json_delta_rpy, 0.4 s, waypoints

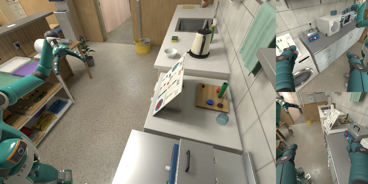R 330 -279 372, 54 76 -37, 80 -60 -6, 126, tips 0 -75 146, 12 74 147, -12 74 147. L 402 340 389, 37 -85 -38, -93 -34 -15, 126, tips 0 75 145, 12 -74 147, -12 -74 147. Base. Camera 622 -363 777, 13 71 -70, 97 -25 -7

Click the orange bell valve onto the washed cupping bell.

{"right": {"position": {"x": -1.4, "y": 1.9, "z": 0.9}, "rotation": {"roll": -0.3, "pitch": -0.1, "yaw": -0.3}}, "left": {"position": {"x": -0.1, "y": 0.1, "z": 0.5}, "rotation": {"roll": 0.1, "pitch": 0.1, "yaw": 0.2}}, "base": {"forward": 4.3, "left": 16.5, "turn_left": -1.2}}
